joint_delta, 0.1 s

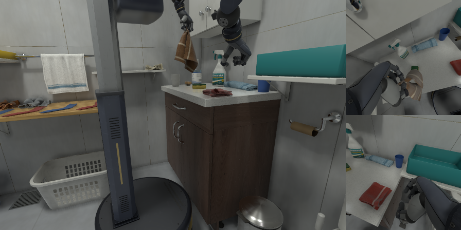R joints 49 80 -103 128 -13 -29 124, 365 -227 1002, 4 50 -87, 100 -8 0, 16, tips 17 25 107, 17 68 108, 7 44 74, -10 40 66, -22 39 59. L joints -19 129 11 126 104 -42 58, 424 276 1235, -29 -18 -94, -94 -10 31, 0, tips 18 -38 106, 20 -54 107, 7 -45 62, -10 -43 56, -22 -42 51. Torso joints 900. Base. Camera -162 -812 1000, 38 89 -26, 91 -41 -3

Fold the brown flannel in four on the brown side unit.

R500500500500500500500501t500500499i500500500m500500499r500501500l500500500 L415552585487459516589501t501490494i501508496m500500501r500500500l500500500 B500500500
